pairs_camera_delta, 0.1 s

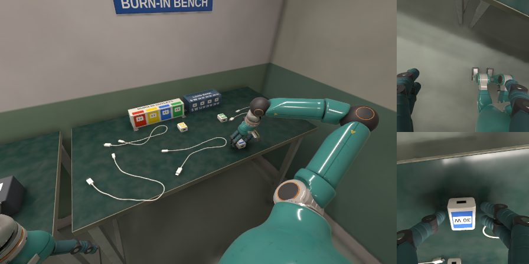R 199 47 879, -13 61 78, -91 25 -34, 54, tips 0 -36 145, 12 35 146, -12 35 146. L -284 286 359, -1 79 62, 70 -44 57, 126, tips 0 75 145, 12 -74 147, -12 -74 147. Base. Camera 600, 2 -79 -62

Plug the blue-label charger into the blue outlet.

R: position x=+0 y=+1 z=+1 rotation rx=-0.1 ry=+0.0 rz=+0.0 grip=+1 thumb thumb_x=+0 thumb_y=+0 thumb_z=+0 index index_x=+0 index_y=+0 index_z=+0 middle middle_x=+0 middle_y=+0 middle_z=+0 | L: position x=-2 y=+1 z=-2 rotation rx=-0.2 ry=-0.1 rz=+0.2
